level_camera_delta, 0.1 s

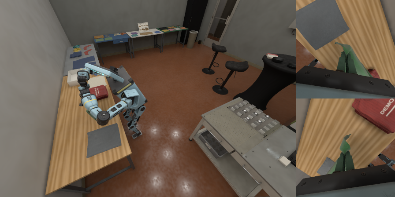R -734 857 899, -17 98 -10, 33 15 93, 5. L -613 857 680, -19 98 -10, -92 -14 37, 5. Base. Camera 1187, 0 72 69, 100 0 0

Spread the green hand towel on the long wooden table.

R499520500500500499495 L499520499500500499495 B500500500
